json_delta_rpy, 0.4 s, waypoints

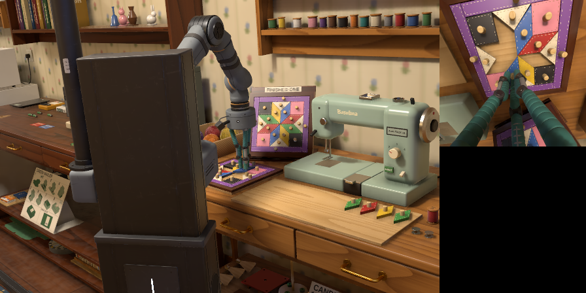R 576 -63 795, 0 0 -100, 0 100 0, 10. Base. Camera -1140 -462 1376, 93 26 -28, 25 -97 -8

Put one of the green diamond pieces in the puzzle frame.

{"arm": {"position": {"x": 0.0, "y": 0.0, "z": -4.0}, "rotation": {"roll": 0.0, "pitch": 0.1, "yaw": 0.0}, "grip": 0.18}, "base": {"forward": 0.1, "left": 0.2, "turn_left": 0.0}}
